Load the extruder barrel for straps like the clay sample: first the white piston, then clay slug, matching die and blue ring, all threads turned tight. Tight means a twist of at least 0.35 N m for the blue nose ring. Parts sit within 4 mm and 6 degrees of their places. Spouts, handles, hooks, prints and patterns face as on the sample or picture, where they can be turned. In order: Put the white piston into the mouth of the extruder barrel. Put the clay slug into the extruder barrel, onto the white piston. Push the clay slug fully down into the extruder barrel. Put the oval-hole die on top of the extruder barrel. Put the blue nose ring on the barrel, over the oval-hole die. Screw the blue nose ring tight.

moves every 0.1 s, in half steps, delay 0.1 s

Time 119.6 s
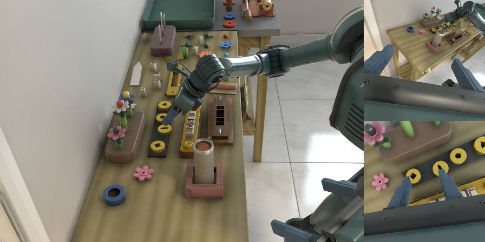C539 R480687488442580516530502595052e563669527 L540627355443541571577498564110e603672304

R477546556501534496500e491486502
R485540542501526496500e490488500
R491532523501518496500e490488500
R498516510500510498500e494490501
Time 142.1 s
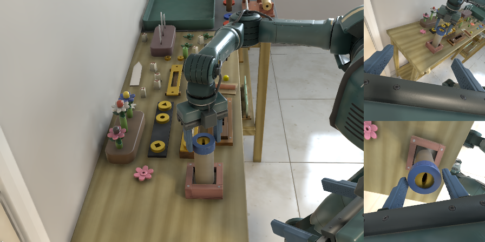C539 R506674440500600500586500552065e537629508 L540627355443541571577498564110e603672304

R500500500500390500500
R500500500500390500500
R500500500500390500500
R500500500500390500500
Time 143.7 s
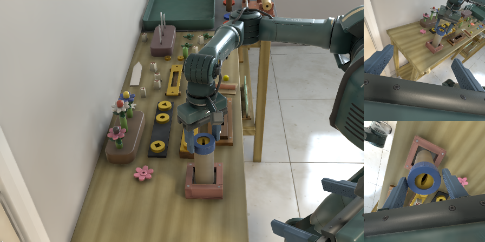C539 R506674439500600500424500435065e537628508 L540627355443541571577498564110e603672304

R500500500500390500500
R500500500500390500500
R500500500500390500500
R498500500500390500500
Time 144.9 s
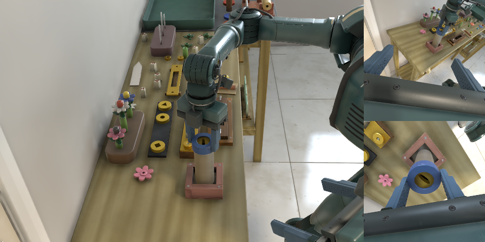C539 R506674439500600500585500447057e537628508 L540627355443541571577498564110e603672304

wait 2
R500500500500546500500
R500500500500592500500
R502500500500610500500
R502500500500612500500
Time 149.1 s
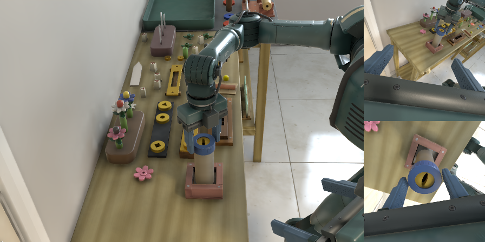C539 R506674439500600500578500562065e537630507 L540627355443541571577498564110e603672304

R500500500500390500500
R500498500500392500500
R500498500500390500500
R500500500500390500500
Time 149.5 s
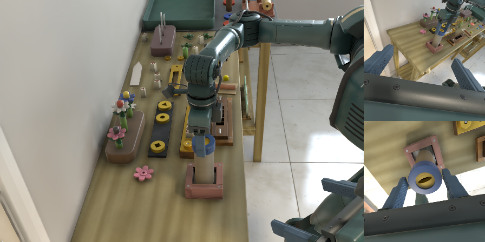C539 R506674439500600500508500600065e537630508 L540627355443541571577498564110e603672304

R500500500500390500500
R500500500500392500500
R500500500500392500500
R500500500500390500500
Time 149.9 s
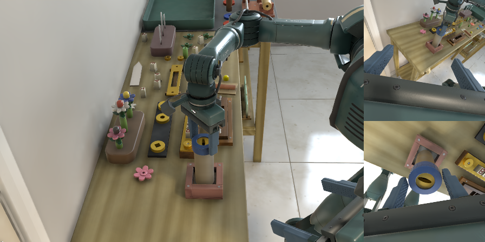C539 R506674439500600500432500574065e537629508 L540627355443541571577498564110e603672304

R498500500500390500500
R500500500500390500500
R500500500500390500500
R500500500500390500500
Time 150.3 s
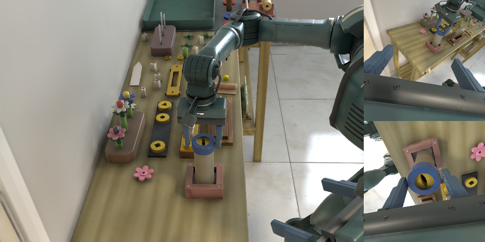C539 R506674439500600500400500501065e537629508 L540627355443541571577498564110e603672304

R500500500500390500500
R500500500500390500500
R500500500500390500500
R500500500500390500500
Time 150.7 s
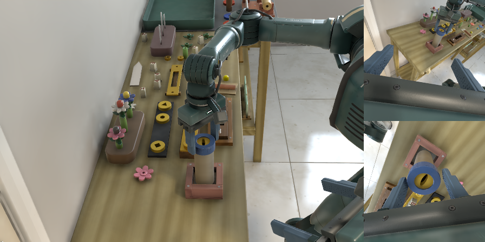C539 R506674439500600500432500427065e537628508 L540627355443541571577498564110e603672304

R500500500500390500500
R500500500500390500500
R500500500500390500500
R500500500500390500500
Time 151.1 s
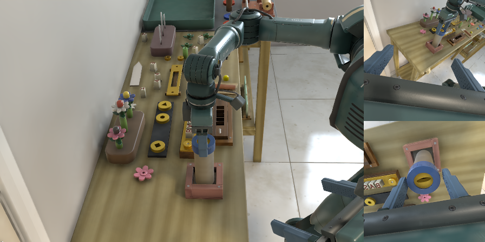C539 R506674439500600500507500400065e537628508 L540627355443541571577498564110e603672304

R500500500500390500500
R500500500500398500490
R500500500500434500500
R500500500500470500500
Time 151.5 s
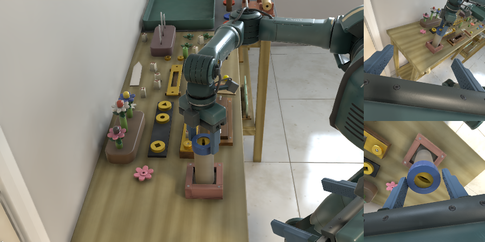C539 R506674439500600500577499436060e537628508 L540627355443541571577498564110e603672304

R500500500500490500497
hold
hold
R500500498502548500500
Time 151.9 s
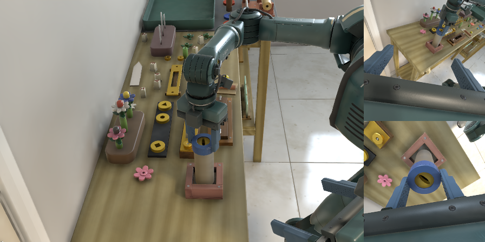C539 R506674440501600500585499447056e537628508 L540627355443541571577498564110e603672304

R500500498502594500500
R500502500500610500500
R500502500500610502500
R500502500500612500500
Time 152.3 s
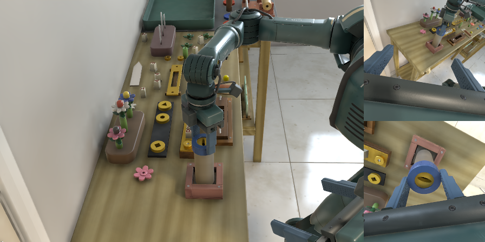C539 R506674439500600500545500411056e537628508 L540627355443541571577498564110e603672304

R500502498500612500500
R500502498500610500500
R500502498500612500500
R500502498498612500500
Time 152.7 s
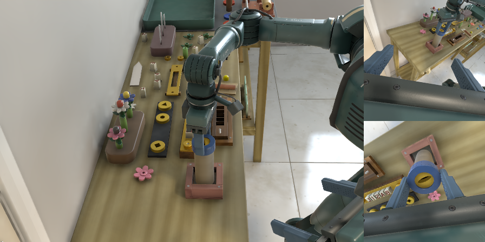C539 R506674440500600500464500407056e537628508 L540627355443541571577498564110e603672304

R500502498498610500500
R500502498498610500500
R500502498500612500500
R500502498500612500500
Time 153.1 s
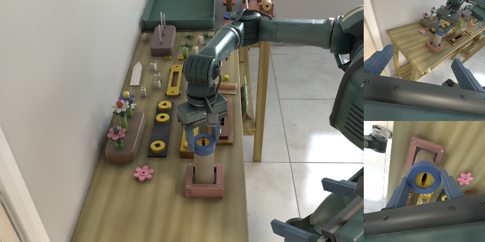C539 R506674440500600500407500464056e537629508 L540627355443541571577498564110e603672304

R500502500498612500500
R500502500498612500500
R500502498498612500500
R500502498498612500500
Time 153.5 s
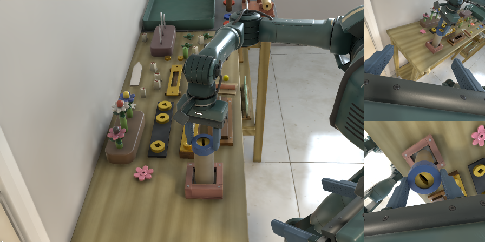C539 R506674440499600500411499545056e537629508 L540627355443541571577498564110e603672304

R498502498498610500500
R498502498498610500500
R498502498498612500500
R498502498498612500500
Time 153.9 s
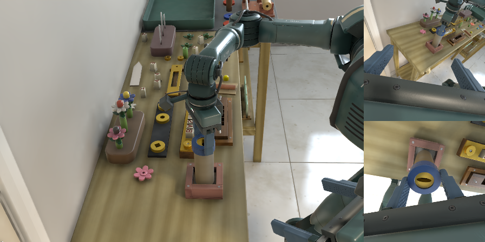C539 R506674440499600501473499596056e537630507 L540627355443541571577498564110e603672304

R498502498498612500500
R498502498498612500500
R498502498498612502500
R498502498498612502500
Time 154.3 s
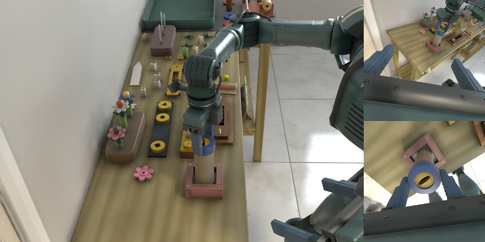C539 R506674440500600501554499584056e537630507 L540627355443541571577498564110e603672304

R498502498498614502500
R498502502498618500500
R500502500498610500500
R500502500500572500500
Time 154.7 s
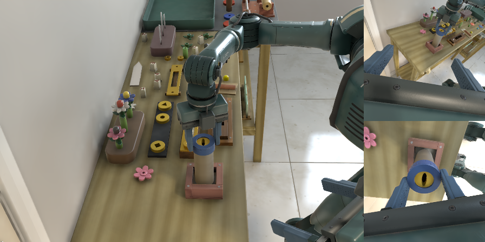C539 R506675439500600500598500520058e537631507 L540627355443541571577498564110e603672304

R502500502500528500500
R502500502500510500500
hold
R502500502500506500517
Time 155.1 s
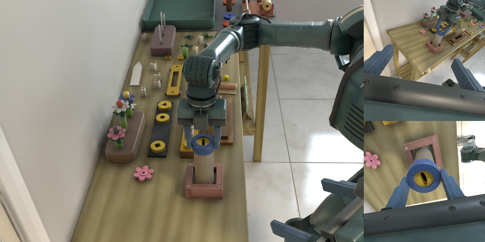C539 R506675439500600500600500490057e537632507 L540628355443541571577498564110e603672304

hold
hold
hold
R500498500
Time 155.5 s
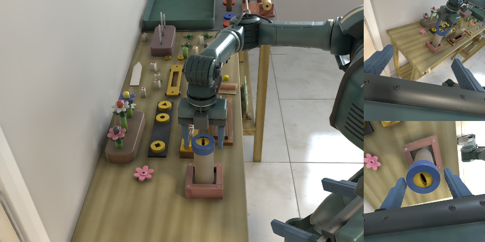C539 R506675439500600499599500488074e537632508 L540627355443541571577498564110e603672304

R500484500
R500466500e498470500
R504446501e500446500 Le498500500
R508434502e503428503
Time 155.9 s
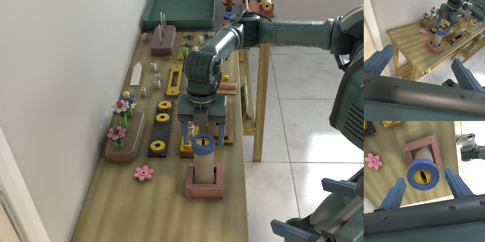C539 R506671439500600500599500488074e537629507 L540628355443541571577498564110e603672304

R517432506e511422513
R524438510e517426516
R524454510e517440514
R517470506e514456509
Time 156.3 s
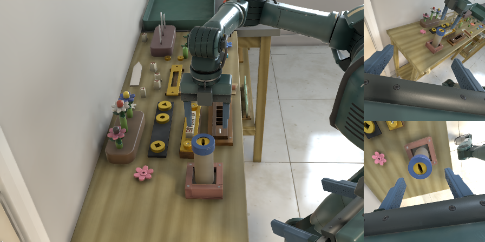C539 R510657441500600500599500488074e539613510 L540627355443541571577498564110e603672304

R508484502e507478504
Re502494500
hold
hold
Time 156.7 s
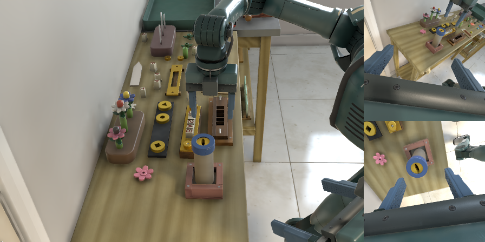C539 R512653442500600500599500488074e541607511 L540628355443541571577498564110e603673304

hold
hold
hold
hold
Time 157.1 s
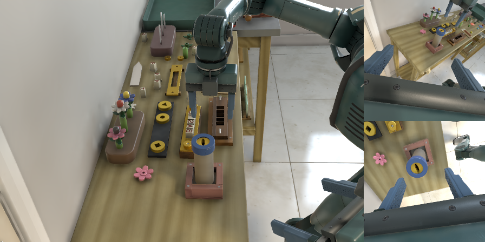C539 R512653442500600500599500488074e541607511 L540627355443541571577498564110e603672304

hold
hold
hold
hold
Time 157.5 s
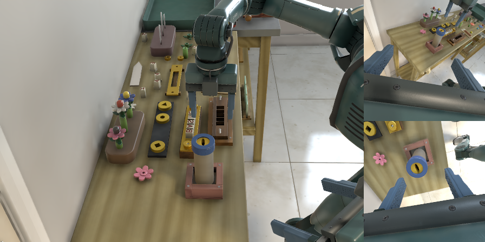C539 R512653442500600500599500488074e541607511 L540627355443541571577498564110e603672304

done
